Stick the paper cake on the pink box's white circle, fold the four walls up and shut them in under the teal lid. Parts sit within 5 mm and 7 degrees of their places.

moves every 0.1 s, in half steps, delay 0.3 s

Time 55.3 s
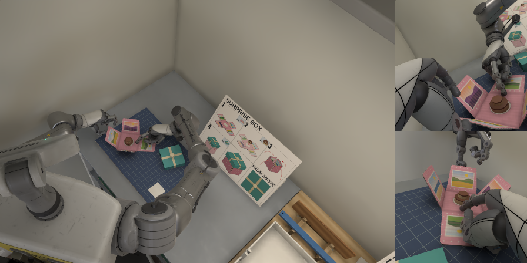C559 R483848426470588463408484537000t527586602i531619631m505543571r489540563e532768362 L436827436546589506429541443026t515479622i517420623m507453581r489456571e333787358

hold
Lt497516503i504505503
Lt496521502i503503503
Lt497520502i504498503
Lt498512501i504488502
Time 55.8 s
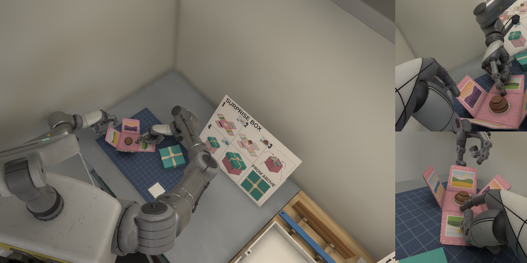C559 R483848426470588463409484537000t527586602i531619631m505543571r489540563e532768362 L437827436546589506429541443028t514481623i517421624m507453581r489456571e333788357

Lt499506502i504488502
Lt499504502i503488502
Lt499504502i501487501
Lt499505502i501487500
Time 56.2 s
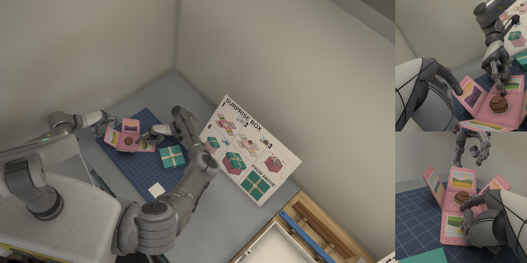C559 R483848426470588463409484537000t527586602i531619631m505543571r489540563e532768362 L437827436546589506429541443050t511501625i522416627m507453581r489456571e333788357

Lt499505501i501487499
L501498498t499505501i501487498
Lt499505501i501487498
Lt499504501i501487497
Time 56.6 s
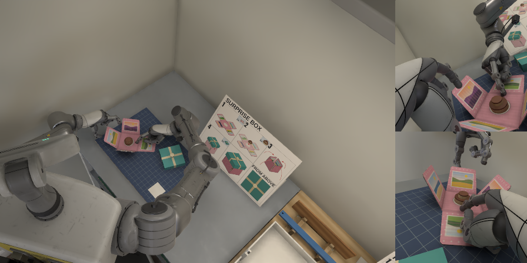C559 R483848426470588463409484537000t527586602i531619631m505543571r489540563e532768362 L437827436546589506429541443064t510506628i524400629m507453581r489456571e333788357

L501498498498498499500t499504500i501487496
L501494498488490493500t499504500i501487495
L499492497479484488500t499504500i501488495
L497490497474480484500t500504500i501491497
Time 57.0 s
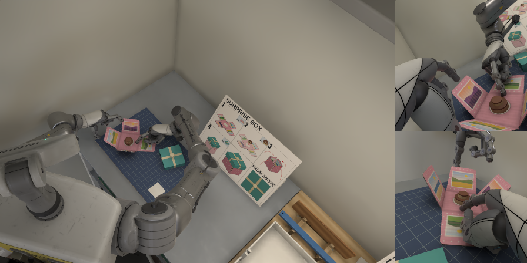C559 R483848426470588463409484537000t527586602i531619631m505543571r489540563e532768362 L437827436546589506429541442078t509512629i526383626m507453581r489456571e333788357

L496490494474478484500t499504500i500494498
L495490492474478484500t499504499i500496498
L495490492474478484500t499504499i500496498
L495490492474480484500t499505498i500496499
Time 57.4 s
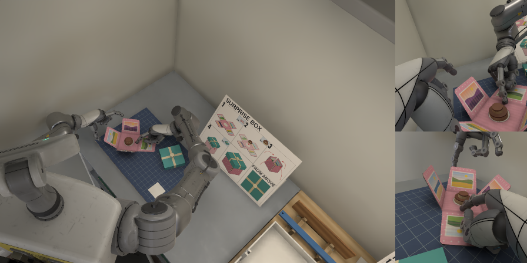C559 R483848426470588463409484537000t527586602i531619631m505543571r489540563e532768362 L436825435555583498443536426091t508518629i527368620m507453581r489456571e336792352

L494492489473480485500
L494492489473478485500t499504498i500497499
L494494487474478484500i501496498
L494496487474480484500i501496498
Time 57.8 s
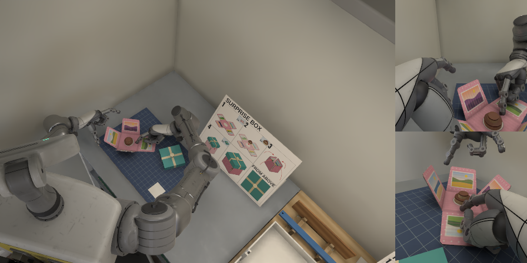C559 R483848426470588463409484537000t527586602i531619631m505543571r489540563e532768362 L435823434565576492458527414099t507524628i527364619m507453581r489456571e339795346

L494500487474480484500i501497498
L495502490474478484500i500497498
L498510495475480486500i500497498
L499538497484488492500
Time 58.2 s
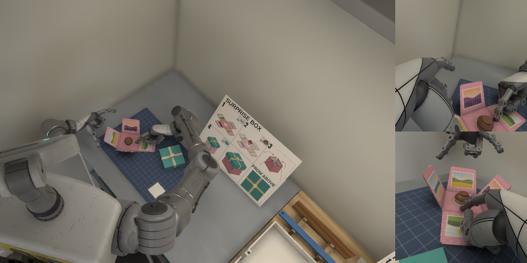C559 R483848426470588463409484537000t527586602i531619631m505543571r489540563e532768362 L434822431575565489475513404104t507526626i528359617m507453581r489456571e343799338

L501564498i500498499
L505568498499498497500i500498499
L510554497500498496500i500498499
L524536494500496489500i500498499
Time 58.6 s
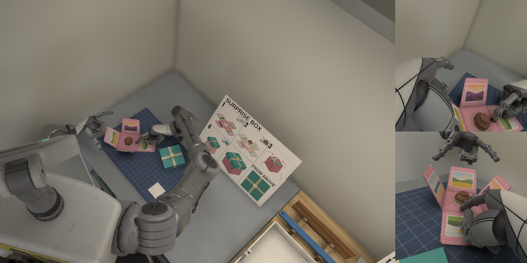C559 R483848426470588463409484537000t527586602i531619631m505543571r489540563e532768363 L434829430582557489486500401104t507527626i528356615m507453581r489456571e349802332

L537520493500496483500i500497498
L539508494498496482500i500497498
L536502495498494484500
L533502493498494484500
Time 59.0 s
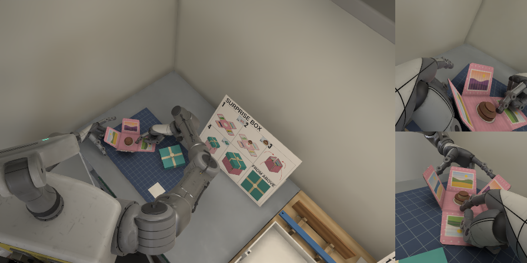C559 R483848426470588463408484537000t527586602i531619631m505543571r489540563e532768363 L439838430586550490489500401104t507527626i528353613m507453581r489456571e352803332

Ri497497502 L532502495499496485500
L529500496
L525498497
L519498496500500500500
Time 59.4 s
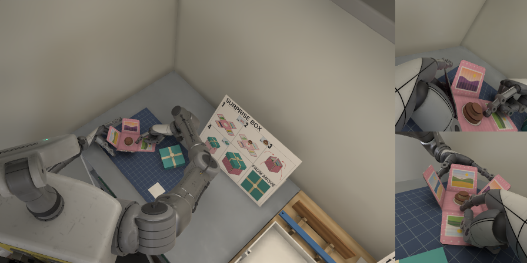C559 R483848426470588463408484537000t527586602i531619631m505543571r489540563e532768363 L446838429591540492492500400104t507527626i528351611m507453581r489456571e356804331

L514498497
Ri498496501 L510498497i501499499
Li501497496
Ri498497501 Li502496495
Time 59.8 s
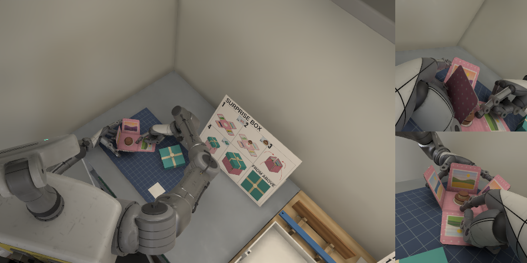C559 R483848426470588463409484537000t527586602i531619632m505543571r489540563e532768363 L451838429592537493492500400104t507527626i528350611m507453581r489456571e360805331

Ri498498501 Lt500498501
Lt501497502i500502502
Ri498498500 Lt501495502i499504504
Ri498499500 Lt501495502i499504504
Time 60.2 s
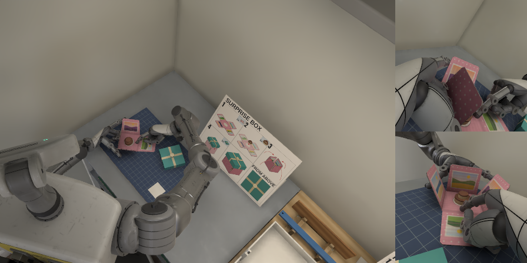C559 R483848426470588463409484537000t527586602i531619631m505543571r489540563e532768363 L452838429592538493492500400104t507527626i529347607m507453581r489456571e361805331

Ri498498500 Lt500496501
Lt500504498
Ri498497501 Lt500502500i498505506
L500500500t503482505i488549525
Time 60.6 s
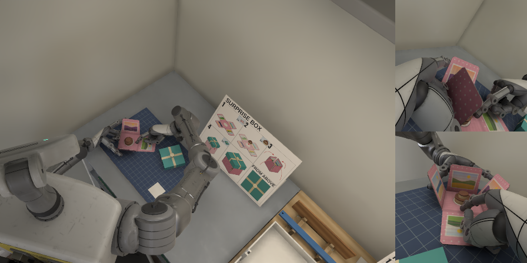C559 R483848426470588463408484537000t527586602i531619631m505543571r489540563e532768363 L452838429592538493492500400103t507521628i529350610m507453581r489456571e361805331

L501500503t503476506i488552524
L502500505t501484505i492533515
L502500507t497490503i499511504m500500498r500500499
L502500507t497488504i500508503m500500497r500500497
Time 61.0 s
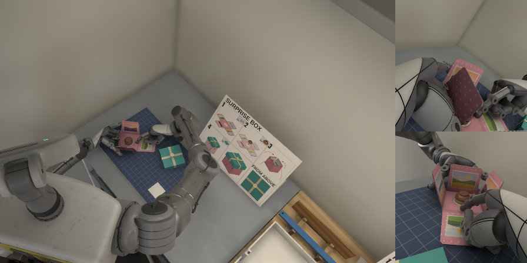C559 R483848426470588463408484537000t527586602i531619631m505543571r489540563e532768363 L452838429592538493492500400073t509510632i518388633m507453581r489456571e361805332

Ri499497502 Lt497487504i501511503m500500496
Lt496487502i501511502m500500497r500500497
Lt495489501i501510502m500500497r500500497
Lt494488501i500510502m500500497r500500497
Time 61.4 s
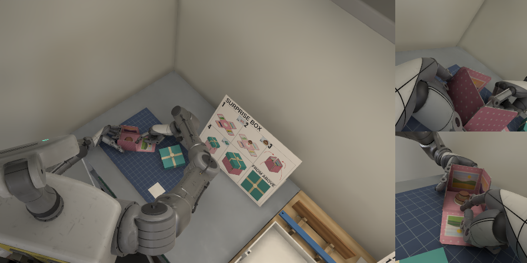C559 R483848426470588463409484537000t527586602i531619631m505543571r489540563e532768363 L452838430592538493493500400067t509506634i517393635m507453578r489456569e361804333

Ri499498501 L501502496t493488501i500511502m500500497r500500497
R503494497500502496500 Lt493488501i500512502m500500497r500499497
R508480495498506495500i498497501 L501502496498502499500t492486501i500513502m500500497
R524456494 Lt492485501i500514502m500500497r500499498
